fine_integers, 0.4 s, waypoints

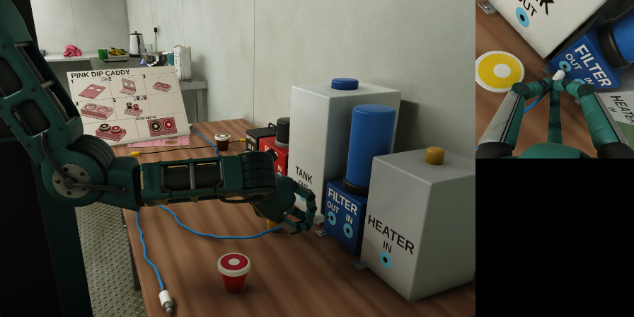R 174 533 63, 0 78 -62, 98 13 17, 2, tips 0 -11 153, 5 3 150, -10 6 154. Base. Camera 712 66 450, -82 46 -35, 49 87 0
17377,53292,6275,-15179,-18899,-9199,204,0,-1140,15323,472,272,14986,-963,556,15355,0,0,0

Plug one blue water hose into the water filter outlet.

17407,53388,5971,-15194,-18906,-9166,0,0,-461,15017,284,195,14892,-2,-21,14841,-1,0,1
